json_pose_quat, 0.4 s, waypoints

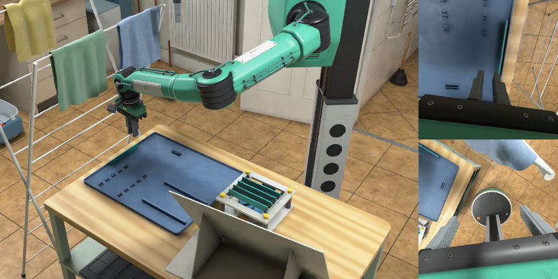R 500 -39 1297, 0 0 -100, 0 -100 0, 110. L 670 246 976, 0 0 -100, 69 -72 0, 16. Base. Camera 503 1781 2018, -5 -82 -58, -100 6 1
{"right": {"position": [0.500, -0.039, 1.297], "rotation": [0.001, 1.000, 0.000, -0.001], "gripper": 0.110}, "left": {"position": [0.670, 0.246, 0.976], "rotation": [0.001, -0.927, -0.374, 0.001], "gripper": 0.016}, "base": [0.000, 0.000, 0.000]}

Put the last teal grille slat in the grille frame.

{"right": {"position": [0.500, -0.040, 1.297], "rotation": [0.000, 1.000, 0.000, -0.001]}, "left": {"position": [0.696, 0.228, 0.924], "rotation": [-0.001, -0.910, -0.414, -0.001]}}
